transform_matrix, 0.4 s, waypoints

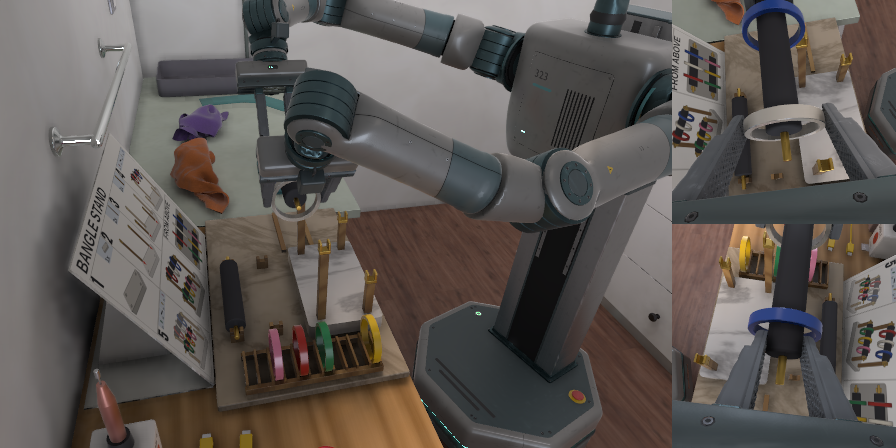R 699 -162 277, 19 57 -80, 95 -32 0, 35. L 749 -11 278, -19 -60 -78, -95 32 0, 79. Base. Camera 1072 590 682, -46 -69 -56, -85 53 4
right matrix: 0.253 0.949 0.190 0.699 0.757 -0.317 0.572 -0.162 0.603 -0.001 -0.798 0.277; gripper: 0.035
left matrix: -0.248 -0.949 -0.195 0.749 -0.739 0.316 -0.595 -0.011 0.626 -0.004 -0.780 0.278; gripper: 0.079
base: 0.000 0.000 0.000

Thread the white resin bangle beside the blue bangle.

right matrix: 0.252 0.949 0.191 0.699 0.755 -0.317 0.575 -0.162 0.606 -0.001 -0.796 0.277; gripper: 0.001
left matrix: -0.245 -0.949 -0.198 0.724 -0.732 0.315 -0.605 -0.083 0.636 -0.003 -0.771 0.269; gripper: 0.069
